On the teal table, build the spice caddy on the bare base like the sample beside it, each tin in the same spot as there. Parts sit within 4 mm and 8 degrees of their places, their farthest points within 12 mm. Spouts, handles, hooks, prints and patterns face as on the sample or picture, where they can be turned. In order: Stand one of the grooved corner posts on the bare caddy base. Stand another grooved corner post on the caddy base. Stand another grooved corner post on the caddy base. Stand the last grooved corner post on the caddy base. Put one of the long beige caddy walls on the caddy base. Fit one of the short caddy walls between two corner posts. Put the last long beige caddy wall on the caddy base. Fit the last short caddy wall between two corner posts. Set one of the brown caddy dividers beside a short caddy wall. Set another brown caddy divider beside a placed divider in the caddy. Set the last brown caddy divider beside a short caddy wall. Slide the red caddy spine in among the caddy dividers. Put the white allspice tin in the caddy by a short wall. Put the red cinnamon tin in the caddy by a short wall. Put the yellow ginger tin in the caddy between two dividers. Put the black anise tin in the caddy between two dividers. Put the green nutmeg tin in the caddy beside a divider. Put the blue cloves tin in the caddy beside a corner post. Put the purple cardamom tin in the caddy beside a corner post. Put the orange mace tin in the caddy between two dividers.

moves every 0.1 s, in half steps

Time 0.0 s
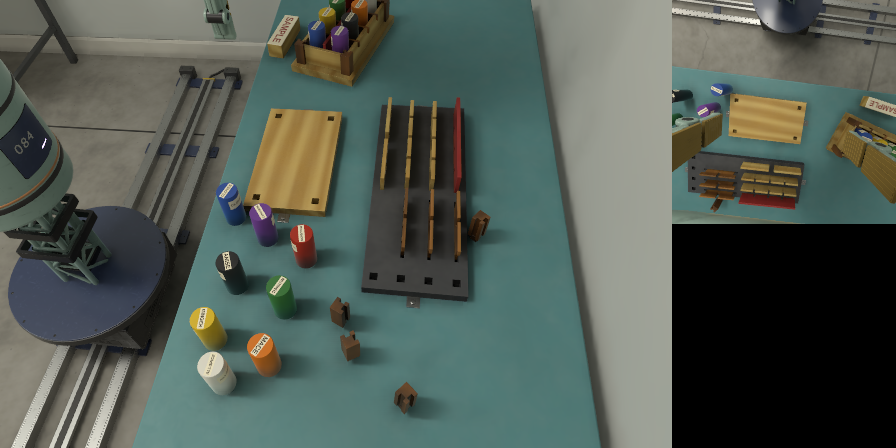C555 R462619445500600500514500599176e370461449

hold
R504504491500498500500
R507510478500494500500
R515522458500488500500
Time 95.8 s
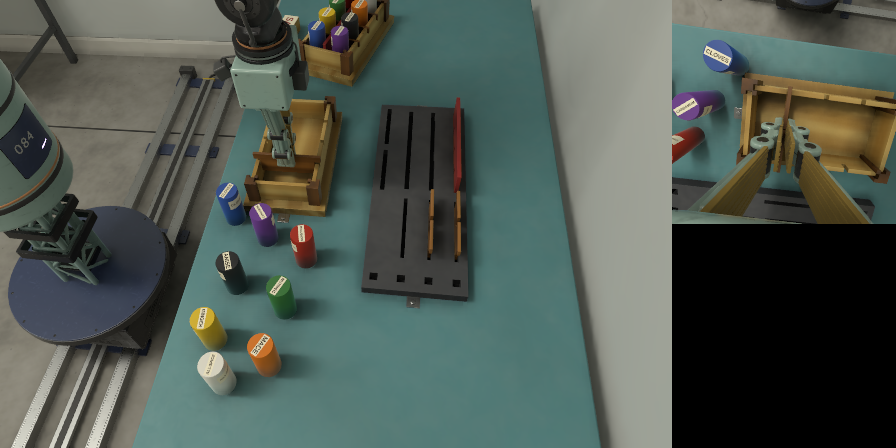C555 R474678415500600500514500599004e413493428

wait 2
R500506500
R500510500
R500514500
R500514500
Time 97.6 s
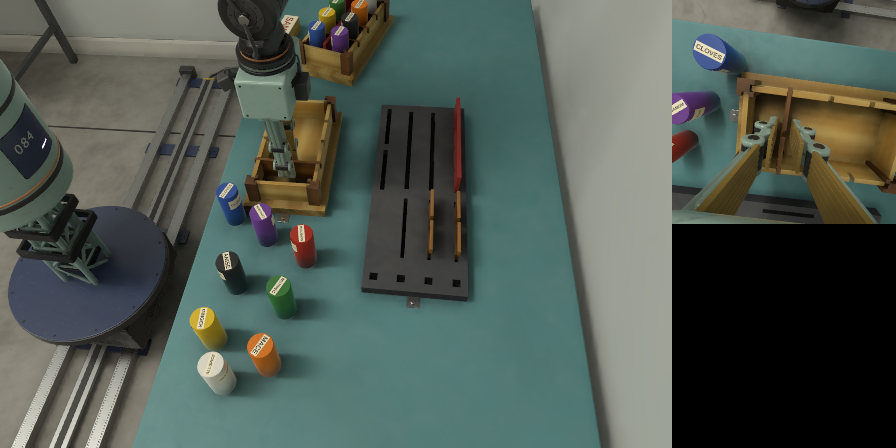C555 R474684415500600500513500599021e416497427

R500484500
R500468500
R500446500
R504438499500502500500
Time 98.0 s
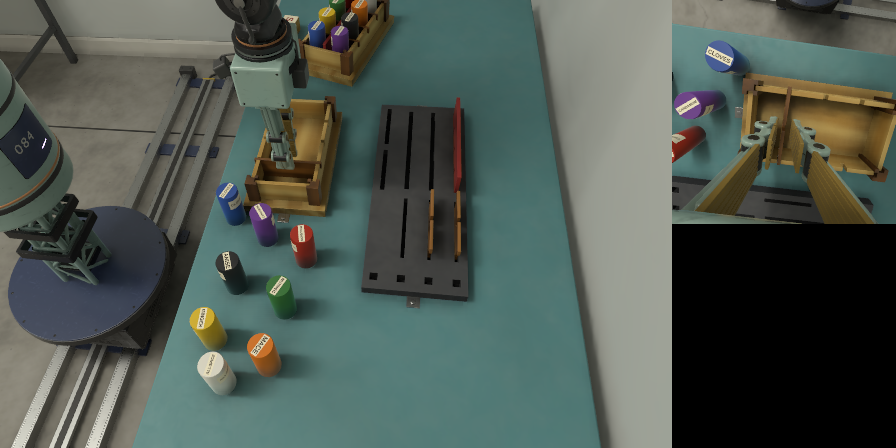C555 R475676415501600500514500599021e413493428

R519444492500512500500
R535462482500524502504
R547484475500532502500
R553496471500536500500
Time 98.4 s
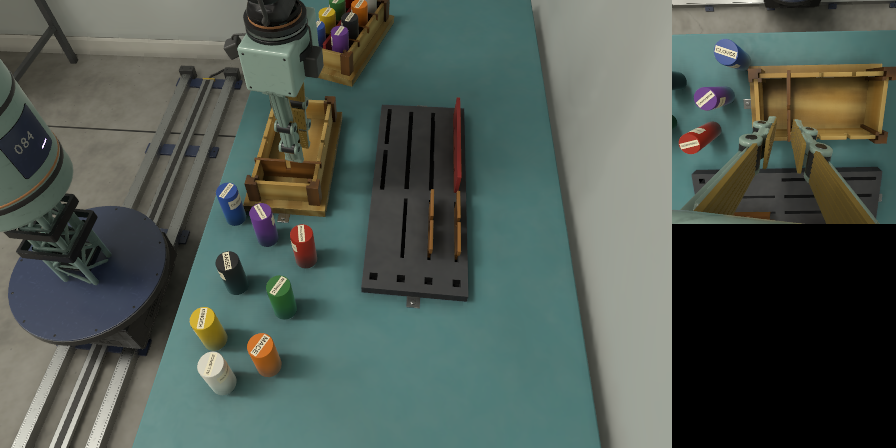C555 R482668411500600500531500595025e410490428

R557504470500538500500
R556508468500538500500
R556508468500538498500
R556508468500538498500
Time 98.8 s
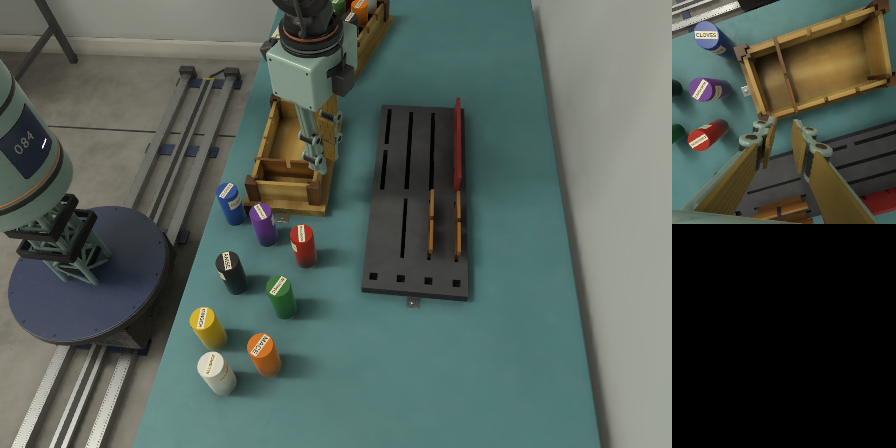C555 R494669405499600501557500582025e416498424

R557510470500538498500
R557510470497538497500
R557510470497538497500
R555510471499538496500
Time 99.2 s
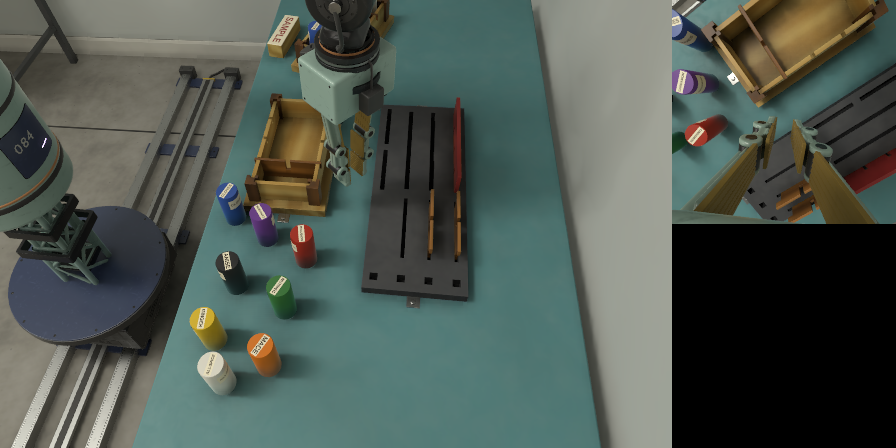C555 R507671398499600500578501562025e423506420

R556510468499538496500
R554508469500538498500
R557508470498538499500
R557512470497538497500
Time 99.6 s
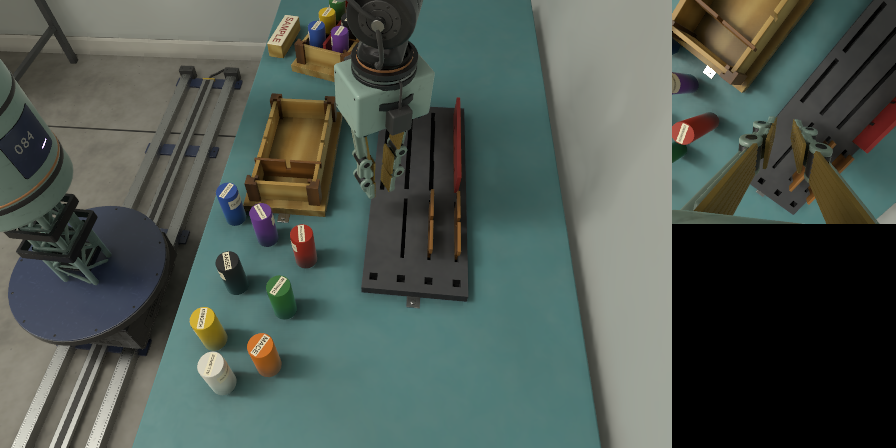C555 R519673392498600500593501537025e429515417

R557508470497538497500
R556510468499538496500
R557510470499538496500
R555508471499536496500
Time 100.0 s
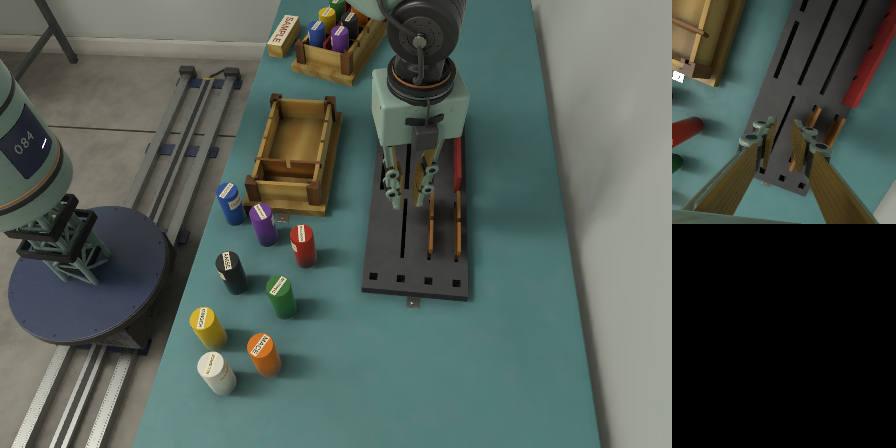C555 R531675386499600500600501509025e435526413

R551510474500534498500
R546508475499530496500
R535506482497522497500
R522504489497516497500
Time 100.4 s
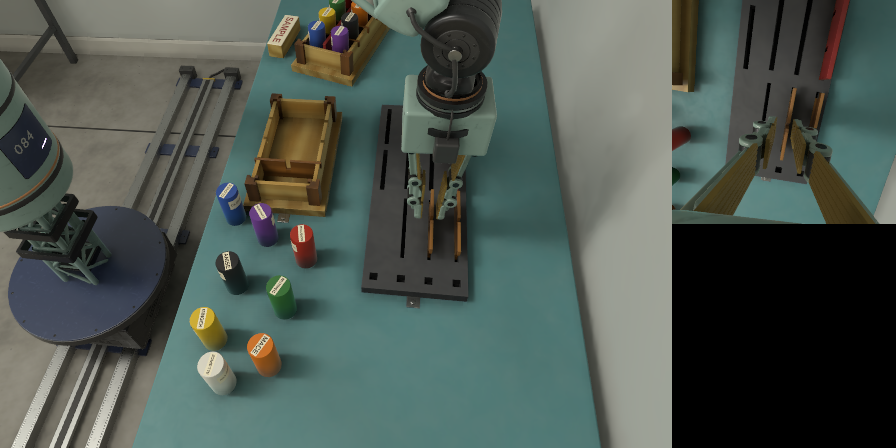C555 R539676381499600500599501489025e440536411

R511504495
R501500498500502498500
hold
hold
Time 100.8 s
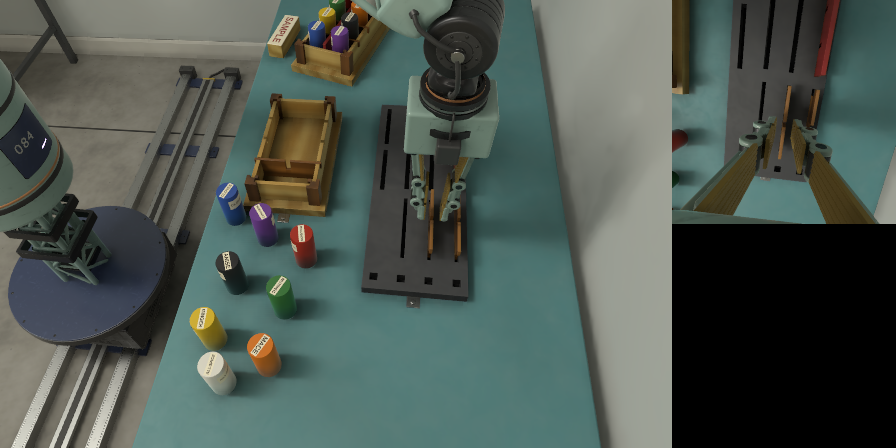C555 R540676381500600500599500487025e441536410

R500510500
R502522500
R502536500
R500542500
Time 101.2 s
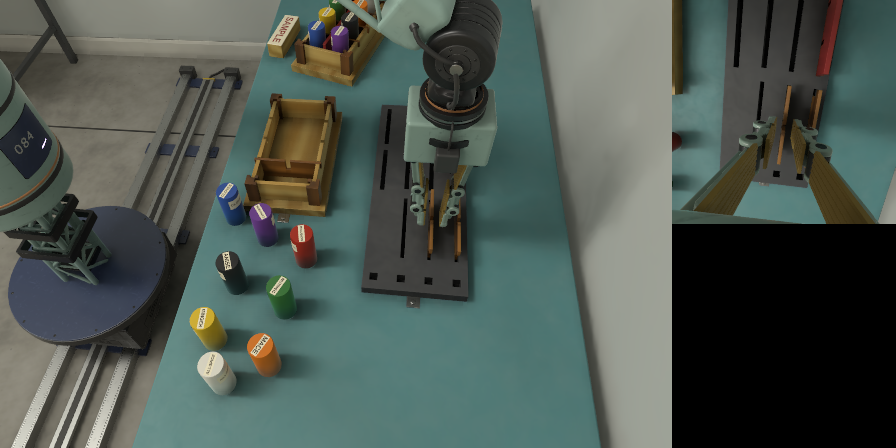C555 R540682381500600500599500487025e442539410

R498534500
R500522500
hold
hold
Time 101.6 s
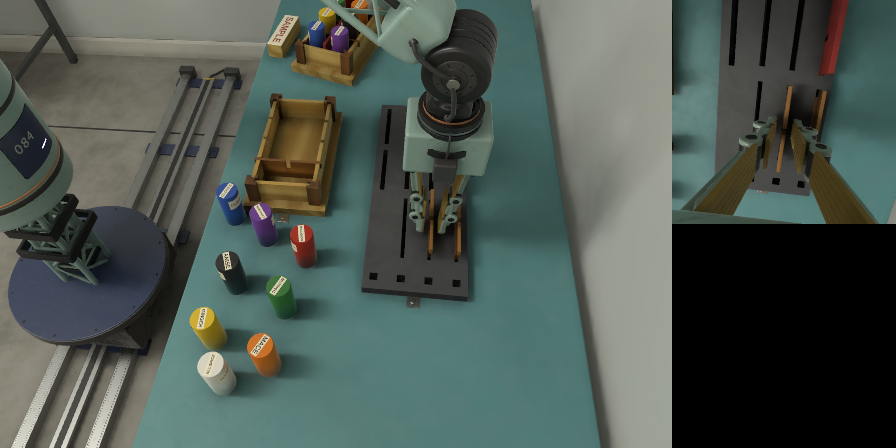C555 R540686381500600500599500487025e443542410

hold
R500500500500500500475
hold
hold
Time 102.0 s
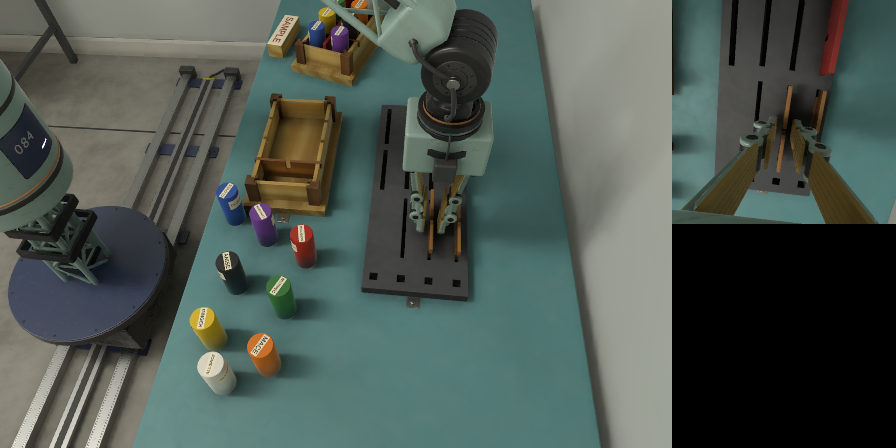C555 R540686381500600500599500487019e443542410

hold
hold
hold
hold
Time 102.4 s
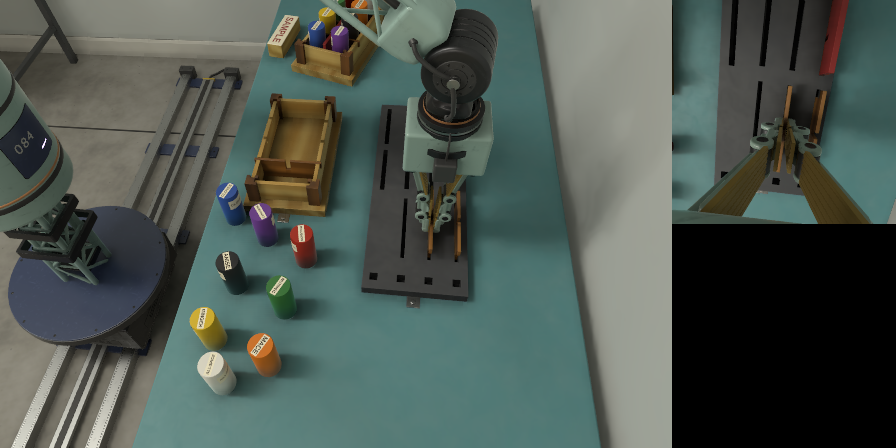C555 R540686381500600500599500487004e443542410

hold
hold
hold
R500484500
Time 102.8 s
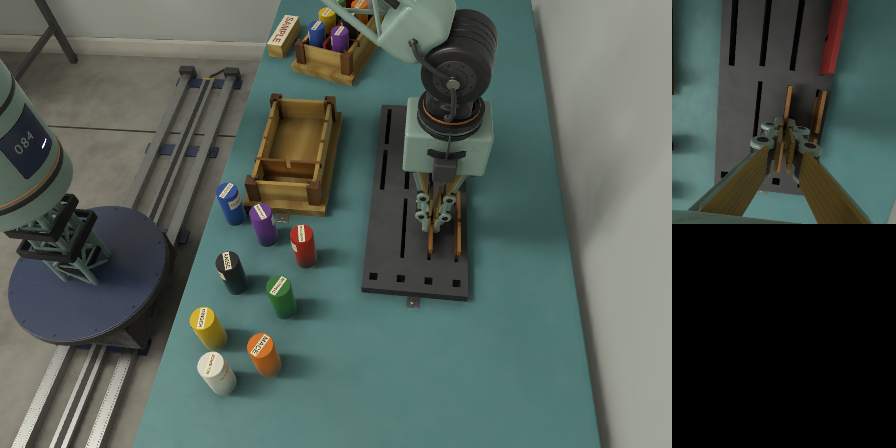C555 R540686381500600500599500487004e443542410

R499466502
R495446505500498500500
R488440509500494500500
R463446527500482502500
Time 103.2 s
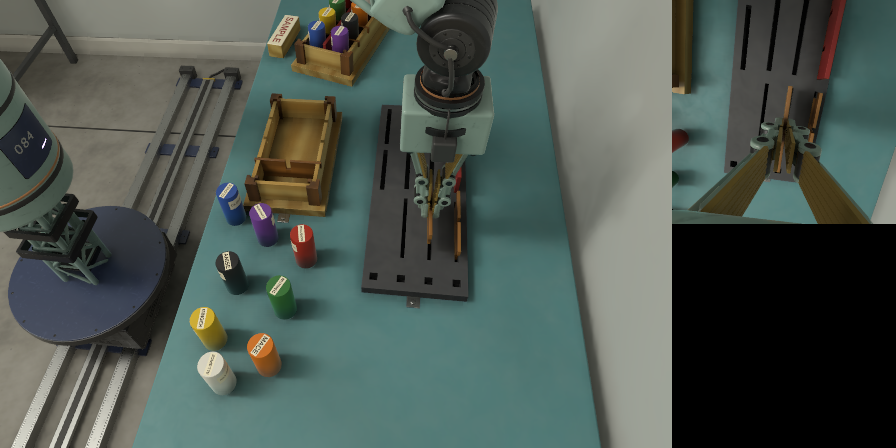C555 R538675382501600500600499491004e440534411

R441458545500470502500
R427472558500464502500
R422482561500462502500
R420488562501460504500
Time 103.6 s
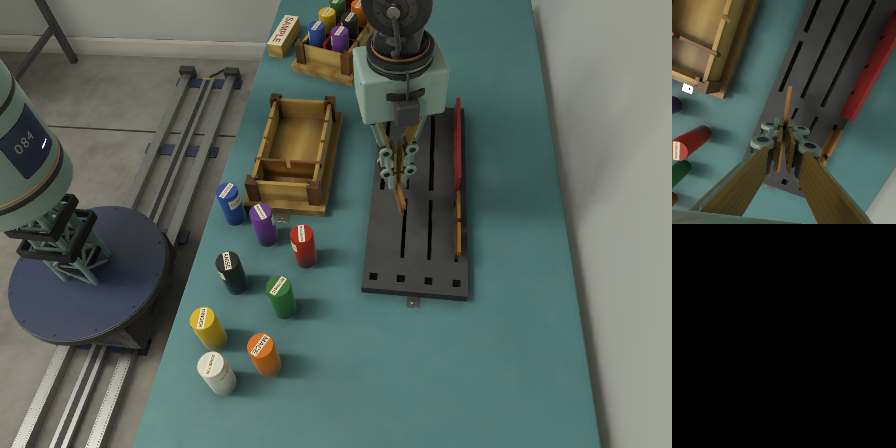C555 R523670394502600499598498518004e430516418

R422488561501460506500
R422488561501460506500
R422490561501460506500
R420488562501462504500
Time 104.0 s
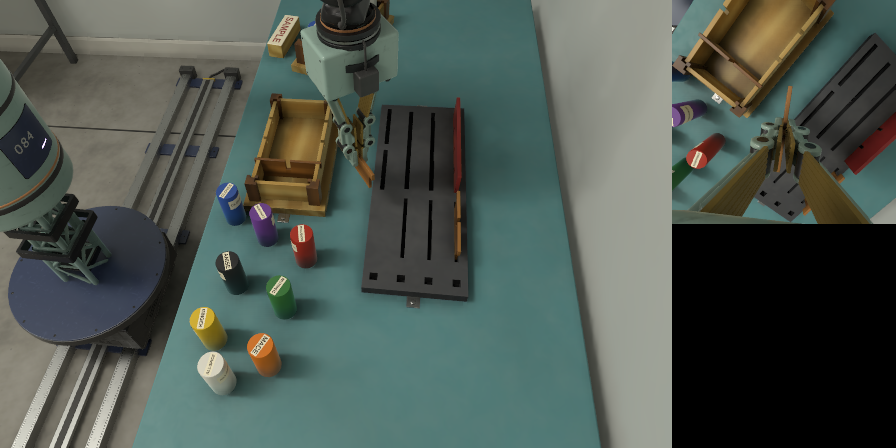C555 R506667407502600499589499546004e421503425

R420490562503462503500
R420490562503460505500
R421490559501460506500
R424490561501462506500
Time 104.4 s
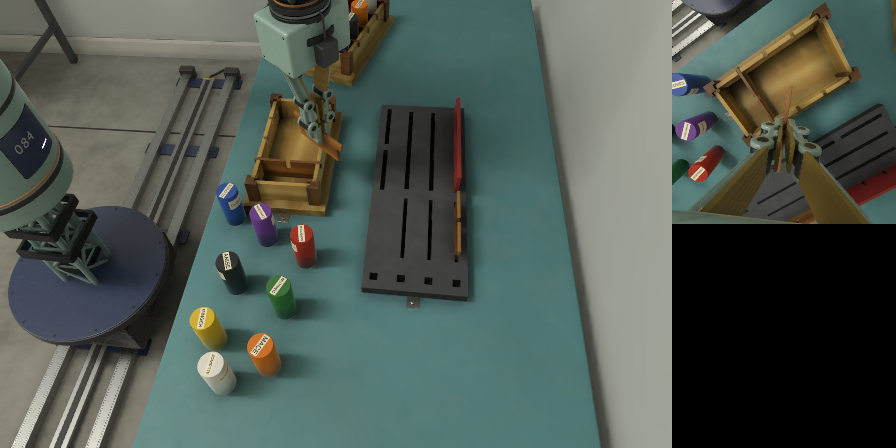C555 R488665420502600499572499570004e412492432

R427494558501464504500
R441506547501470504500
R456518533503478505500
R479526517503488505500
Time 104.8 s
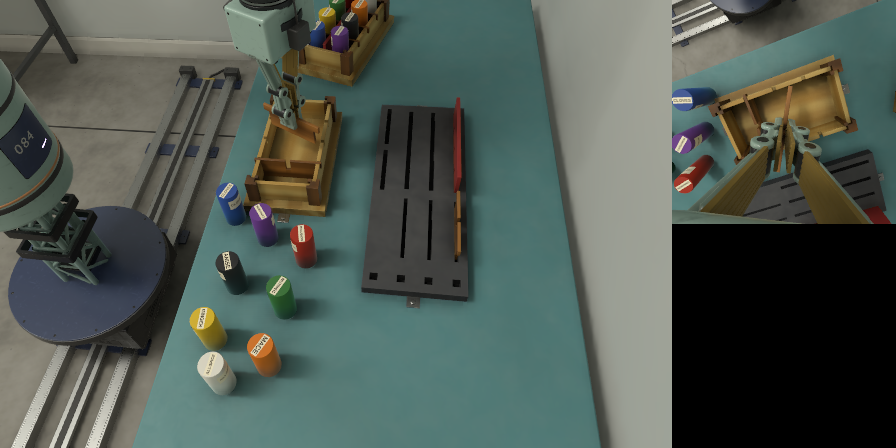C555 R477667429501600499556500583004e407486438

R493526504
R500516500
hold
R500500500
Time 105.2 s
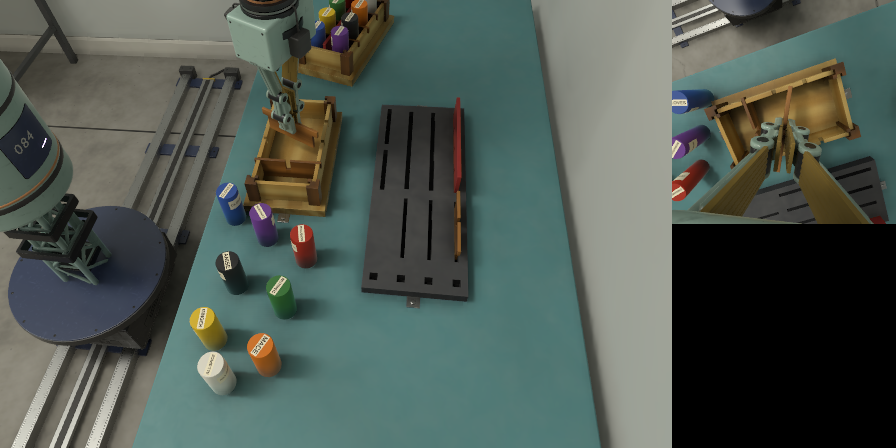C555 R476669429500600500556500583004e409488438

hold
hold
hold
R500510500500484500500
R500520500500468500500
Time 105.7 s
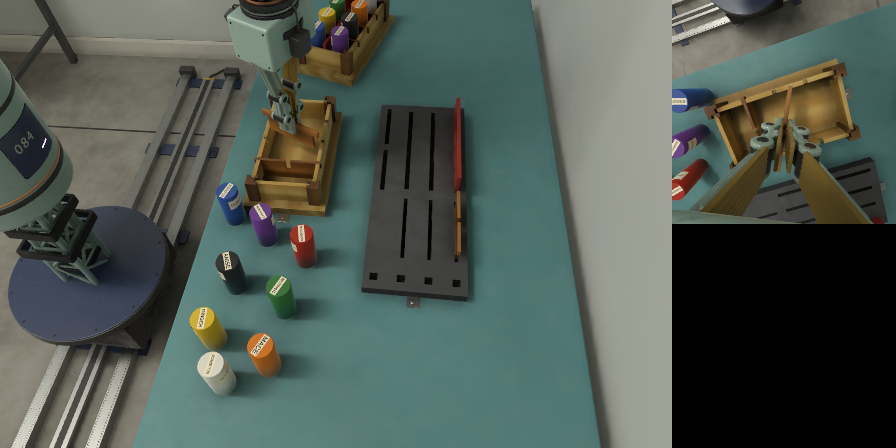C555 R476670429500600500552500585004e410489438

R502528500500462498500
R500524500500464498500
R500514500500464498500
R500506500500464500500
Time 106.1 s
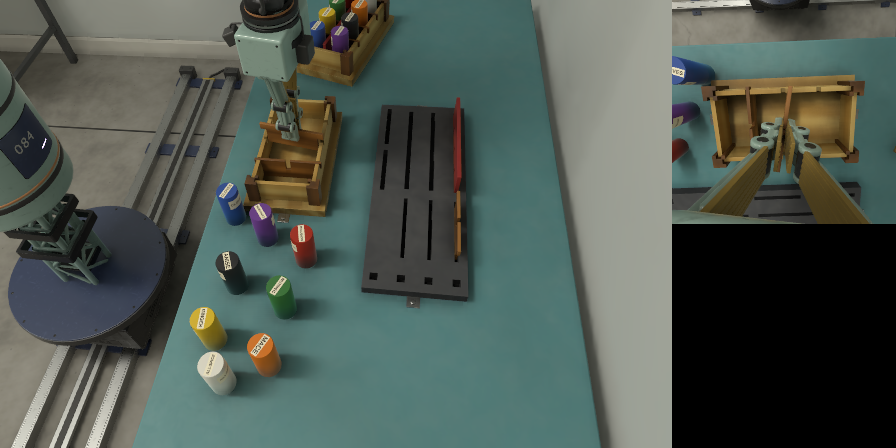C555 R477675429500600500527500596004e412491437

R500504500500474500500
R502508500500486500500
R500516500
R500522500
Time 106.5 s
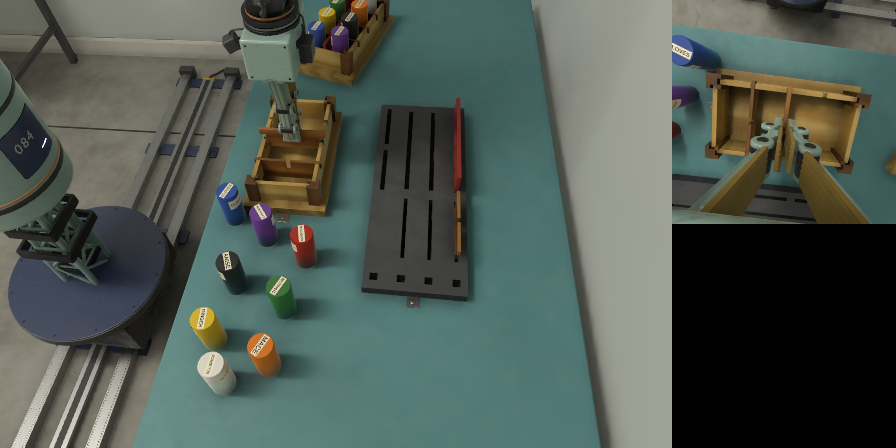C555 R477676429500600500514500599004e414492437

R500516500
R500506500
hold
hold
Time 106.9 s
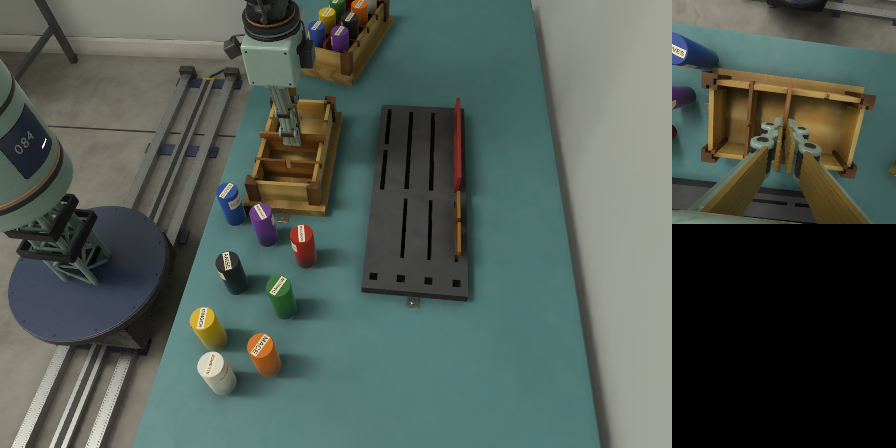C555 R477679429500600500514500599004e415494437

R500500500498500500500
hold
R499502502498500499500
R499508502
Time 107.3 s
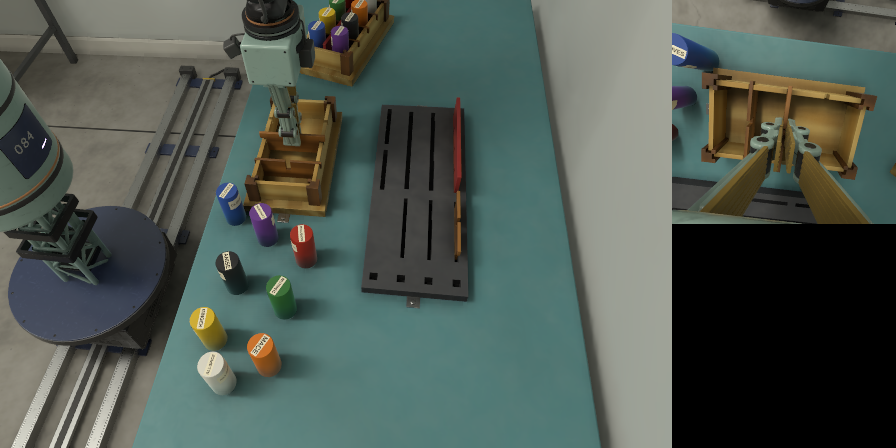C555 R476679429501600499514501599004e415493438

R500512500
R500514500
R500512500
R500512500
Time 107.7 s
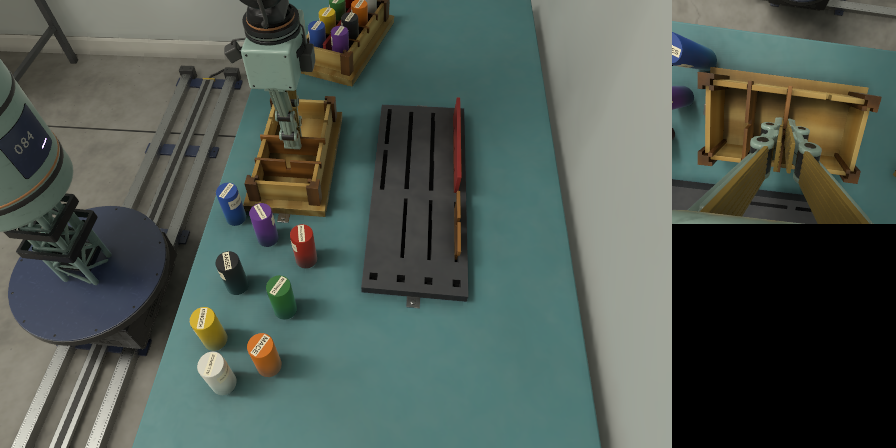C555 R476681429501600499514501599004e416495438

R500514500
R500514500
R500510500
hold
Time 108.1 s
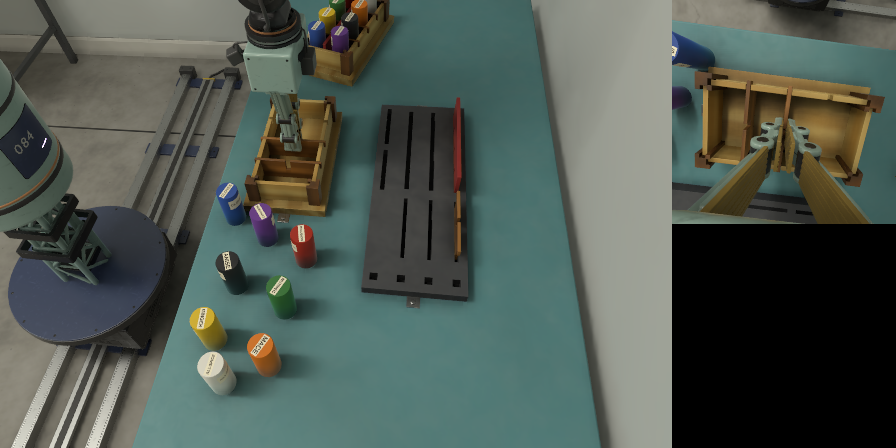C555 R476683429500600499514501599004e417496437

R498508500500500498515
hold
R500508500
hold
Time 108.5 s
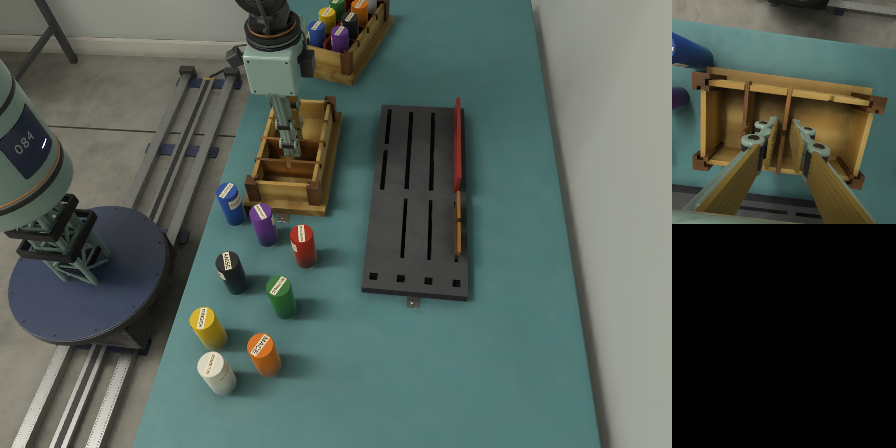C555 R476684429501600499514501599021e418497437

hold
hold
hold
R500484500
R500466500
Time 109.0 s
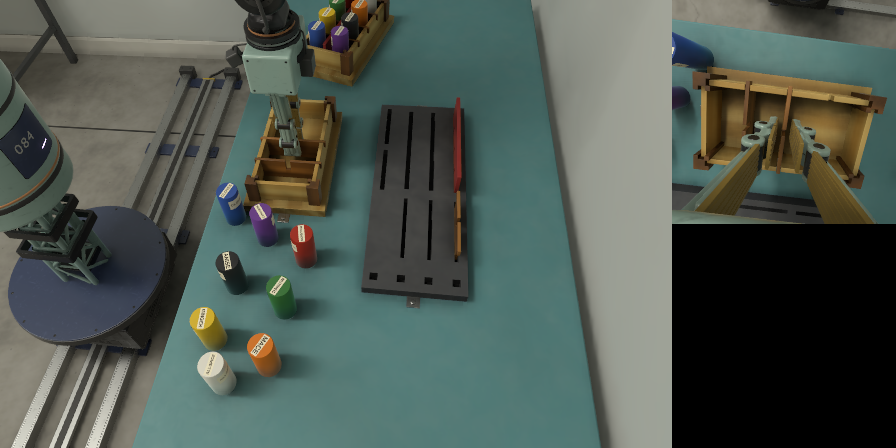C555 R476683429501600499514501599021e417496437

R500446500
R505438497500502502500
R520444487500512502500
R537460475500522502504
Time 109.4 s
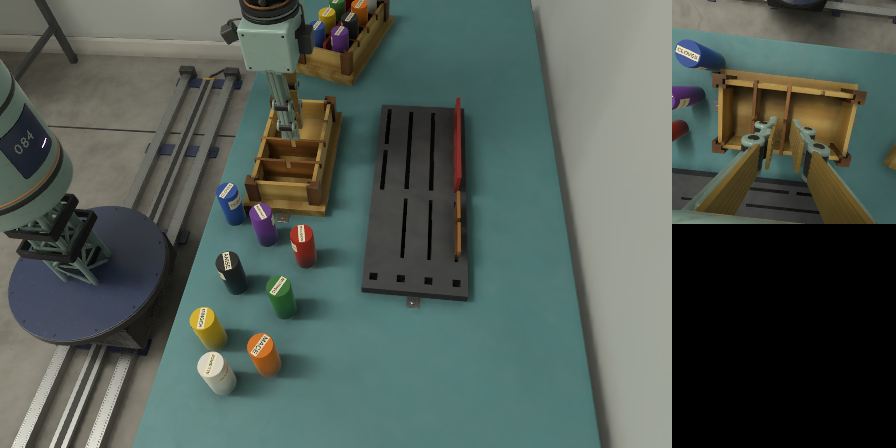C555 R478670428501600499518501598021e410489438

R553482463500532502500
R562496457500536500500
R566506456500538500500
R566510456500540500500
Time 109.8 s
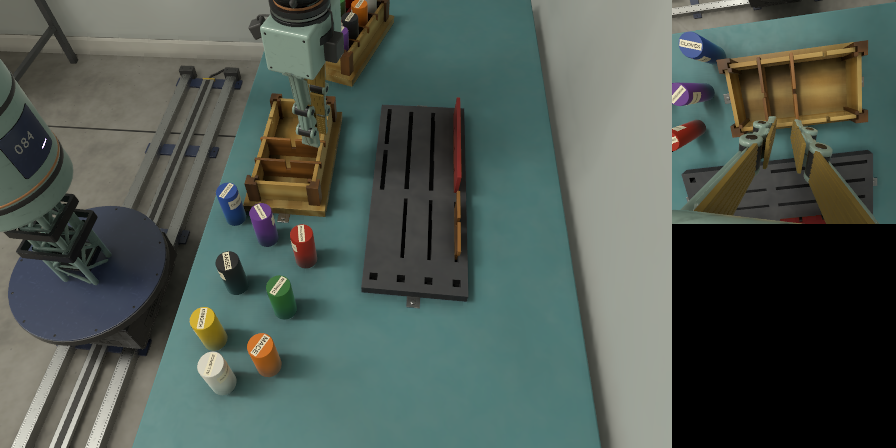C555 R490668420499600499542501591025e415494433

R568510456500540498500
R566510456499538496500
R564508456497538497500
R566510456497538497500
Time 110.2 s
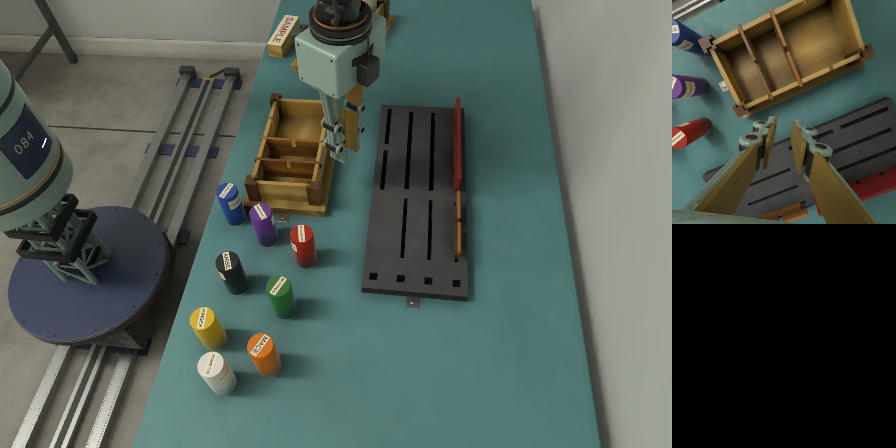C555 R505670411498600500566501575025e423503428

R566512456499538496500
R565510454499538496500
R566510456499538496500
R566510458499538496500
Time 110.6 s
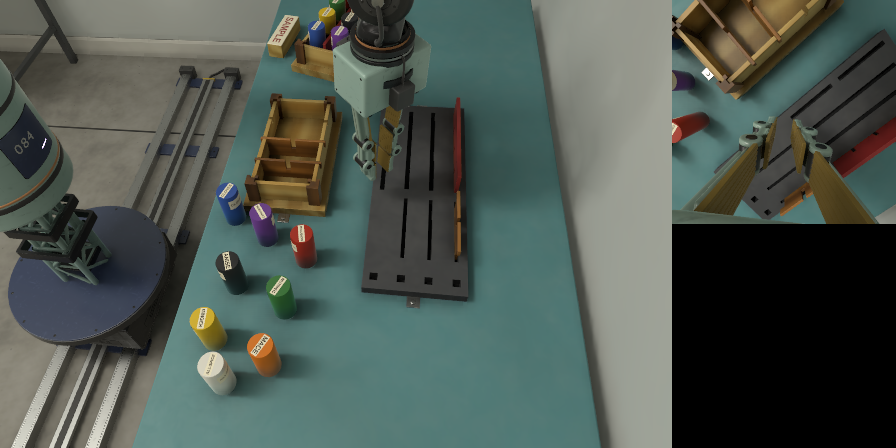C555 R519672401498600500585501553025e430514422

R566510456497540497500
R564510456497540497500
R564510456499538496500
R566510456499538496500
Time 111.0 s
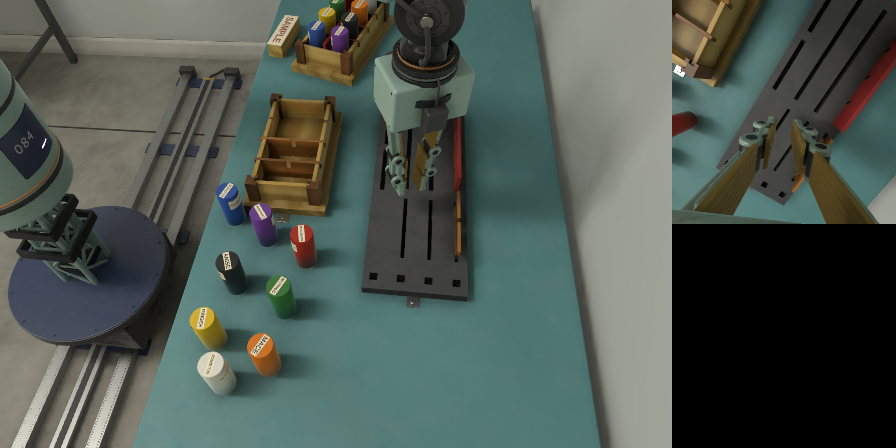C555 R533674392498600500597502526025e437527417

R566512456499538496500
R564510458499536496500
R559508462499534496500
R550508468497528497500
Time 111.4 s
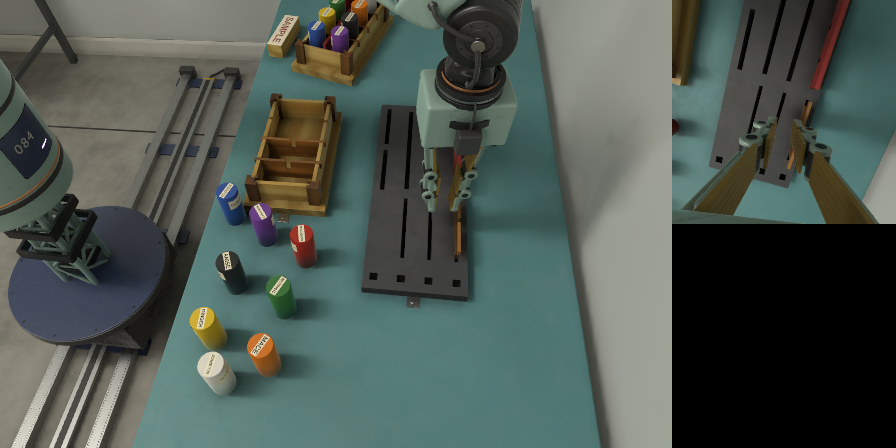C555 R546675383498600501600502499025e444543412

R538508477497520497500
R525504484499514496500
R512502491499508496500
hold
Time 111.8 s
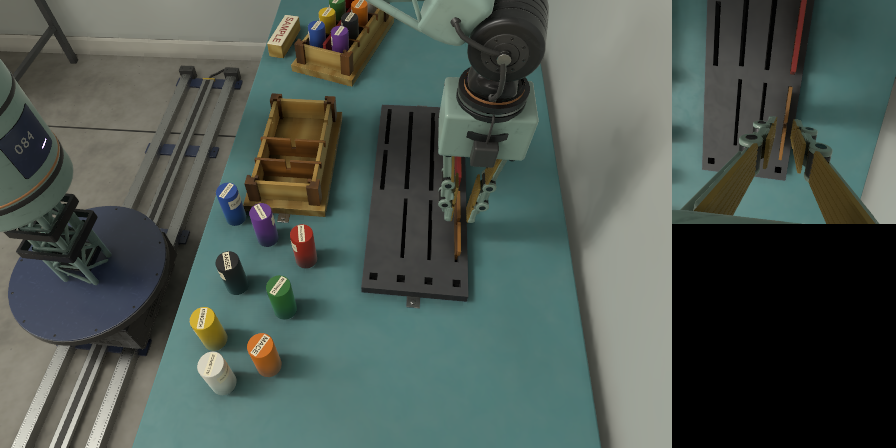C555 R552676379499600501599501487025e447550410

R500500502
hold
R500502500
R502510500
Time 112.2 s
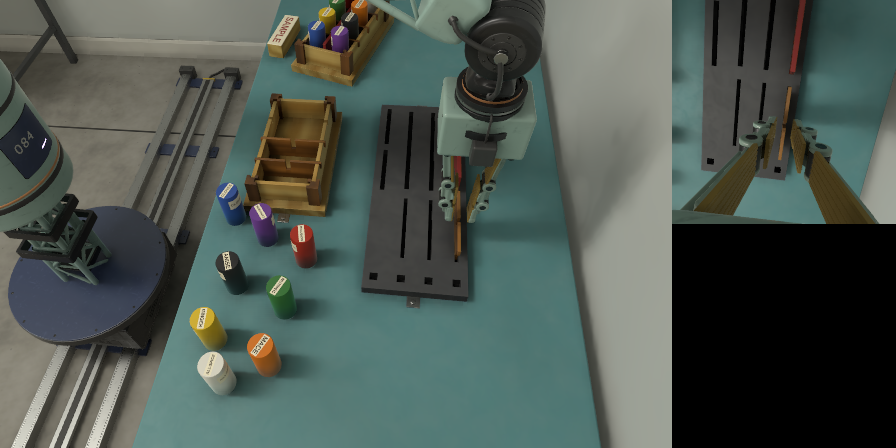C555 R552677379500600500599500487025e446549410

R502520500
R500534500
R500540500
R500536500
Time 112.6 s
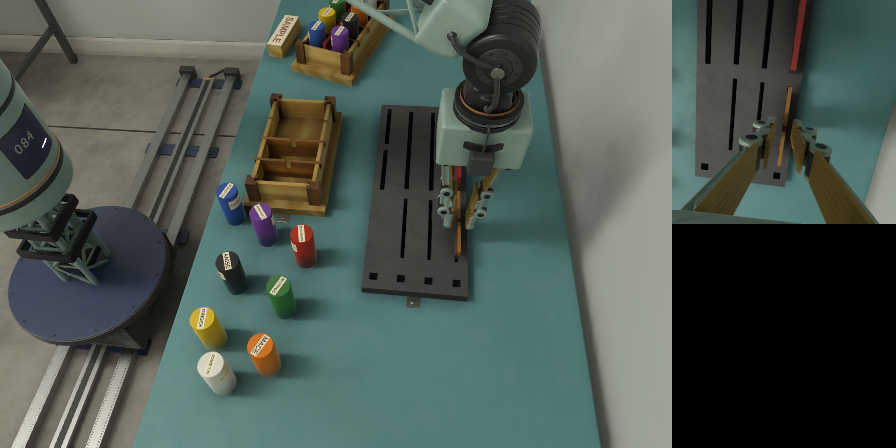C555 R552683379500600500599500487025e448553410

R500524500
R500508500
hold
hold
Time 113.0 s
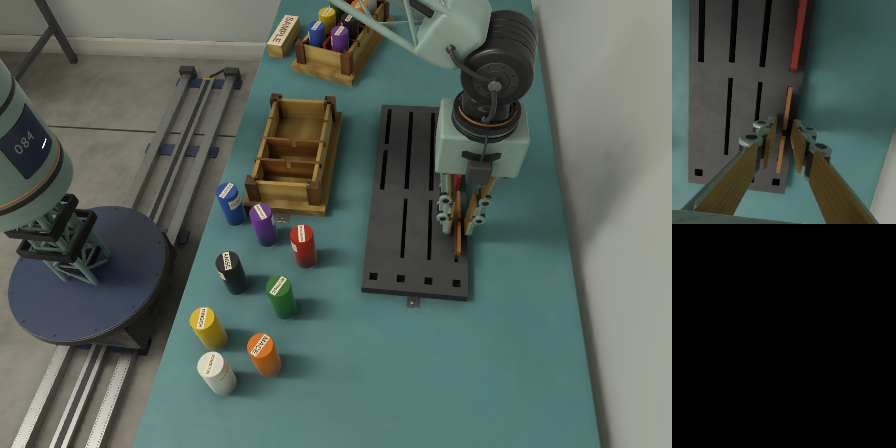C555 R552686379500600500599500487025e448554409

R500498500500500500475
hold
hold
hold
